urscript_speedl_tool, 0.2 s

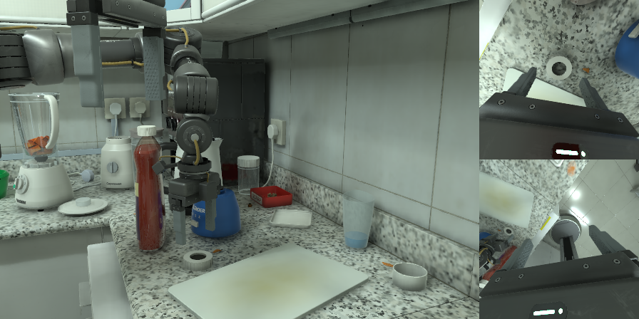R -122 16 444, 0 100 0, -29 0 -96, 110. L -93 321 814, 0 100 1, 57 0 82, 84. Base. Camera 397, 0 20 98, 100 0 0

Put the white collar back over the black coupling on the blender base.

speedl(in_tool([0.000, 0.000, 0.000, 0.00, 0.00, 0.00]), a=5) # right
rq_move(0) # right
speedl(in_tool([-0.002, -0.005, 0.042, -0.01, 0.02, -0.37]), a=5) # left
rq_move(60) # left
set_base([0.000, 0.000, 0.00])
